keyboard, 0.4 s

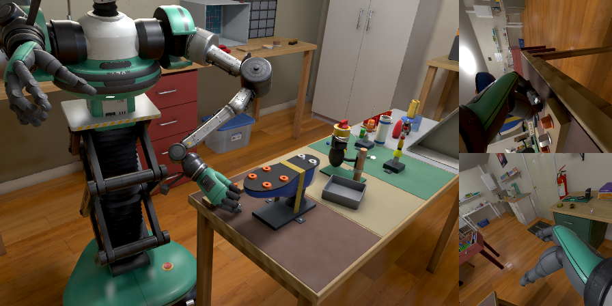R -254 205 557, 81 54 -25, -26 -6 -96, 96, tips 15 -12 123, 21 106 124, 4 106 125, -13 107 122, -28 104 102. L 50 602 822, 71 64 29, -38 0 93, 3, tips 15 -33 124, 16 -58 125, 7 -44 64, -10 -41 57, -22 -41 52. Base. Camera 614, 2 46 89, 100 -5 0

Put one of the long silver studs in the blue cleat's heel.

L> a2 r9 w2 x3 middle 0 -1 -1 ring 0 -2 0
